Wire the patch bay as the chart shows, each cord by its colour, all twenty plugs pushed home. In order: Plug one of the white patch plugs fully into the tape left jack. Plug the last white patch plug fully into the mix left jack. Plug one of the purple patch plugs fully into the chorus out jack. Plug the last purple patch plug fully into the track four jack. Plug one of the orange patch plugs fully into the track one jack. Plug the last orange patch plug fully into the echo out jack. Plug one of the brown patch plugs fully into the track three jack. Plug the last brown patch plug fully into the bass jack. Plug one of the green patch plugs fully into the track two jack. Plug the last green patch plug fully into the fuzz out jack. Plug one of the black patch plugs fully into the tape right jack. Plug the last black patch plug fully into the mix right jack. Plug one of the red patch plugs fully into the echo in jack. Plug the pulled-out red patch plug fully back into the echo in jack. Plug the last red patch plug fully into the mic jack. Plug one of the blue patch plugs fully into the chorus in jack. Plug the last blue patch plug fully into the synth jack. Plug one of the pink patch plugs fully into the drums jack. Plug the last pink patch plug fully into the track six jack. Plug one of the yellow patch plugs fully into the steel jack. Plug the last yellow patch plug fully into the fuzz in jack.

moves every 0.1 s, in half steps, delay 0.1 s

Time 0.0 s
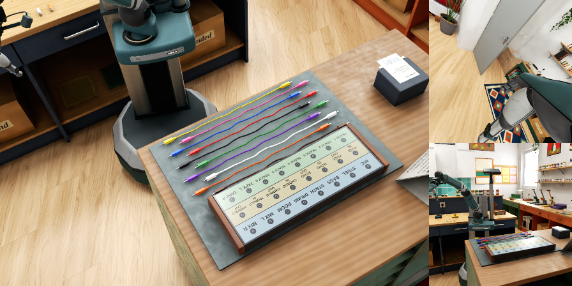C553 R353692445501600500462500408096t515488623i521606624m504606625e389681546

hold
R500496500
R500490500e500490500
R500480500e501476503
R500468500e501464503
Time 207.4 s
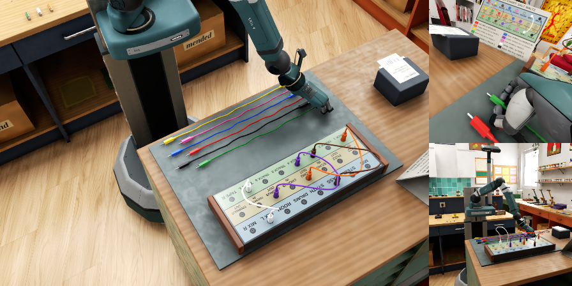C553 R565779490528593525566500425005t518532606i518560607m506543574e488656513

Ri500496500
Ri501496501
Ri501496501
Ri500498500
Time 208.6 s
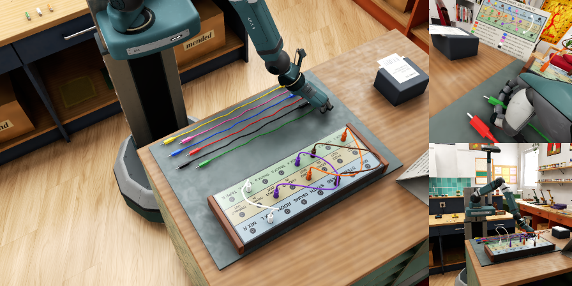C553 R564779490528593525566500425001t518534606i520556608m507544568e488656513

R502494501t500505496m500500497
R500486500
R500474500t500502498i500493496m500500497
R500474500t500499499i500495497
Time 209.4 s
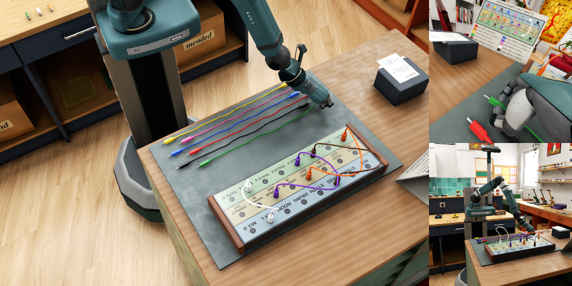C553 R564775490528593525566500425003t518532606i519555607m507545563e486652514

hold
hold
R502468501496494499500
R502434501490490500500
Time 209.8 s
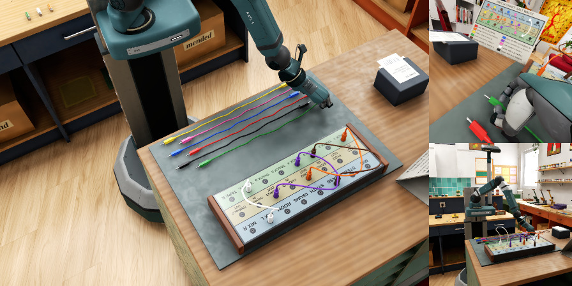C553 R565770490528593523568498426002t518533607i519555609m507545563e485651514

R499402502486486500500t500503498i502493496
R496386499483482500500t500502498
R485380490470474501500t500503498
R469384478457466502500t500504497i501492495
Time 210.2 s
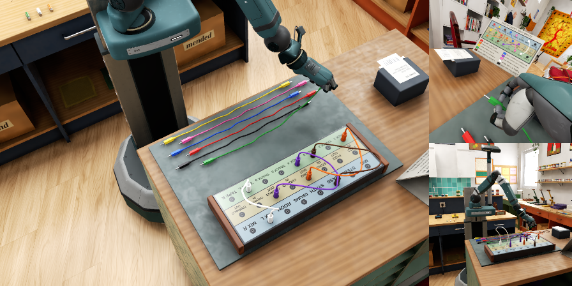C553 R563750488525596513576489436002t518533607i520555609m507545563e474636518

R451410465446462504500t500505496i501491494
R439438455438462505500t500506496i501490494
R432466447434464507500t500507496i500489493
R430482443433468509500t500508495i499488492
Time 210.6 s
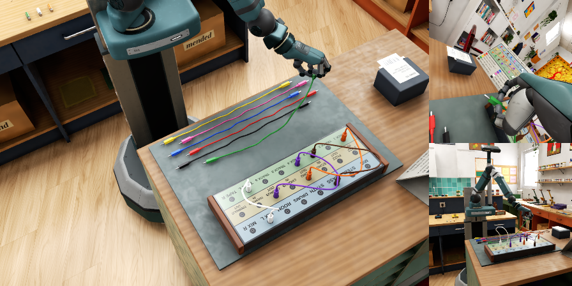C553 R551736478524595478590470469001t518534607i524554609m507545563e461626520

R429492440432470513500
R433498438431474515500t502509494
R449504430430476516500
R475510421431480518500
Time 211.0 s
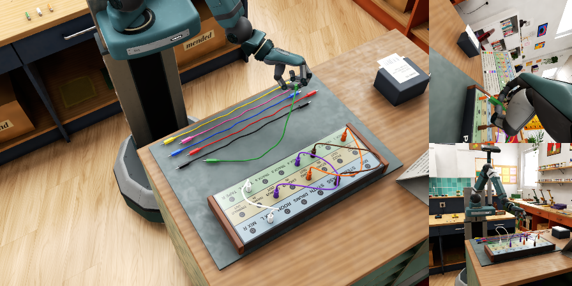C553 R538734462523572435596474506001t518534607i520555609m507545563e458625517

R527516414445486515500t501506496i500490494
R574524413466490510500t501508495i501489493
R599536418481494506500
R601548427490496503500
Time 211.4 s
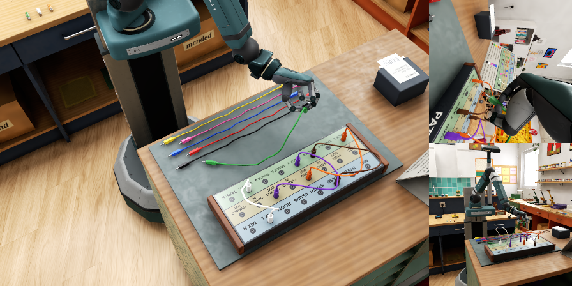C553 R550738446524557422597483517001t519534607i519555609m507545563e469637507

R578560442494498501500
R548570456497500500500
R524564473498502499500
R512550484
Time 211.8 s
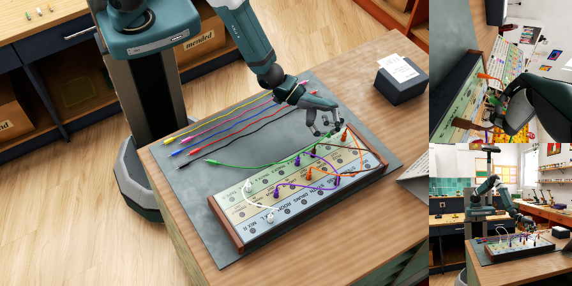C553 R562753435523555420597485517001t519534607i519555609m507545563e478652500

R506526492
R501510498t500505497i502492495
Rt500502498i501494497
Ri501494496
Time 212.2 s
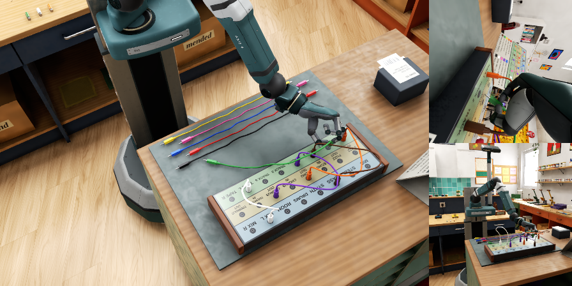C553 R562755434523555420597484517001t519534607i519555609m507545563e480656499

hold
hold
R500498500
R500502500498498503500
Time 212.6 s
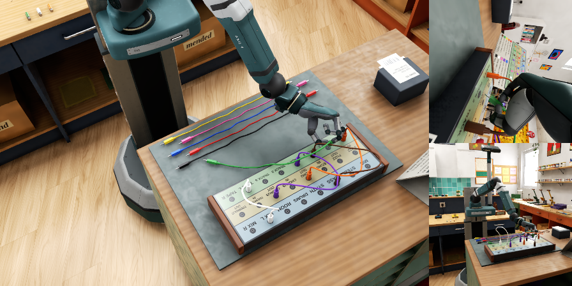C553 R562755434523555420597484517001t519534607i519555609m507545563e480656499

R497510500491496506500
R497514500490494507500
R497512500
R500508500
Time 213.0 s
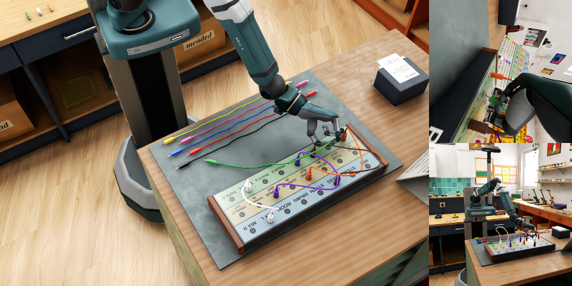C553 R562757434523552418597490521002t519534607i519555609m507545563e480657498

R499508502
hold
hold
hold
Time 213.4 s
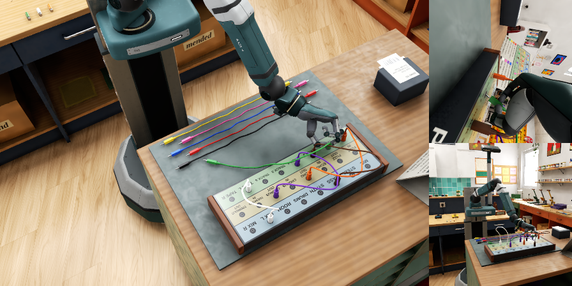C553 R562758434523552418597489521002t519534607i519555609m507545563e481658498

hold
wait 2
R500502503504500501500
R502504504510502503500t499502498i501493496
R501504506512502504500t499503497i501492495
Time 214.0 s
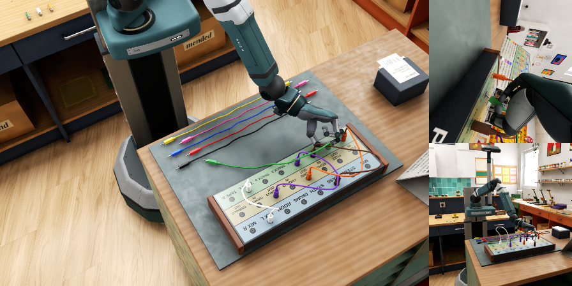C553 R562758435523553419597489520002t518533607i519555609m507545563e481657498

R501504508513504502500t500504497i502491495
R502504511513504502500t500505496i502490494
R501504513515504503500t501506496i502489493
R501506513515504503500t502508495i503488492
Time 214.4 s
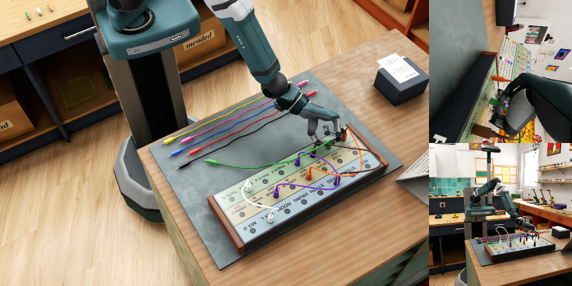C553 R562758436520561423598489517002t517534607i518556609m507545563e480656499

R502508511512502504500
R500510510508502503500
R501508508
R502510504
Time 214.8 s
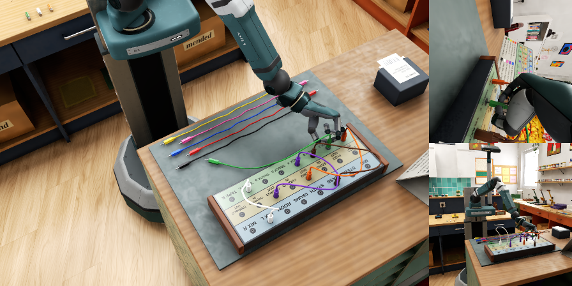C553 R562759438517567427598490514002t516533607i518556609m507545563e480655500

R501508498
R501504496
R501504498
hold
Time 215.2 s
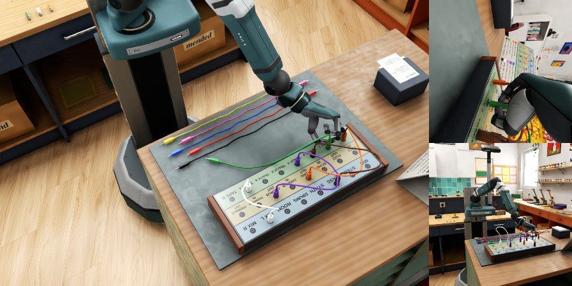C553 R562760438517567428598490514002t516533607i518556609m507545563e480656500

hold
hold
hold
hold
R500500500t501505497i501494497
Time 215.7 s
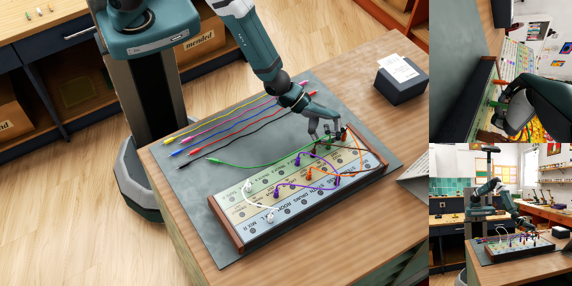C553 R562760438517567428598490514002t517533607i519555608m507545563e480656500

R500496500t499500500i500499500
R500492500t500498500i500502500
R501490498t500495501i500504500
R502484494497496510500t500495500i499505500
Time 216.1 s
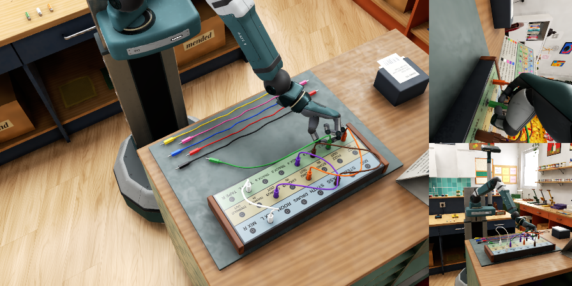C553 R562759438517567428598490514005t517531608i519557608m507545563e480655500

R504480491498492520500t500497500i499505500m500500501
R505480493498494516500t500501499i499506499m500499505
R502486497t501503499m500498507
R500492500m500498507
